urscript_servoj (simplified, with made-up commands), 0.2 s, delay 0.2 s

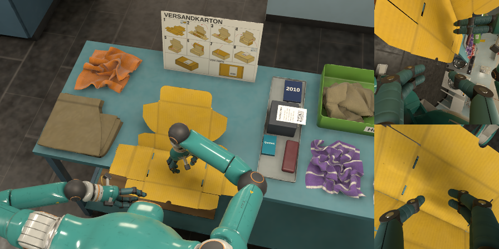R joints 71 29 -58 90 -114 98 127, 454 -40 852, 0 -3 -100, -53 84 -2, 45, tips 0 -32 146, 12 30 147, -12 31 147. L joints 16 69 -41 142 -125 33 -5, 280 91 875, 28 -77 -58, 20 -54 82, 46, tips 0 32 146, 12 -31 147, -12 -31 147. Torso joints 478. Base. Camera -241 -281 2287, 52 16 -84, 22 -97 -5
right: servoj([1.2446, 0.4979, -1.0173, 1.5720, -1.9823, 1.7191, 2.2159])
right: rq_move(163)
right: set_thumb([0.000, -0.032, 0.146])
right: set_index([0.012, 0.030, 0.147])
right: set_middle([-0.012, 0.031, 0.147])
left: servoj([0.2808, 1.2120, -0.7197, 2.4834, -2.1877, 0.5694, -0.0939])
left: rq_move(163)
left: set_thumb([0.000, 0.032, 0.146])
left: set_index([0.012, -0.031, 0.147])
left: set_middle([-0.012, -0.031, 0.147])
set_torso([0.478])
set_base([0.000, 0.000, 0.0000])

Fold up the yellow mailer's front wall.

right: servoj([1.2220, 0.4810, -1.0428, 1.5287, -2.0129, 1.6744, 2.1827])
right: set_index([0.012, 0.031, 0.147])
left: servoj([0.2357, 1.0625, -0.7329, 2.4602, -2.3502, 0.6474, -0.0461])
left: rq_move(162)
left: set_middle([-0.012, -0.032, 0.147])
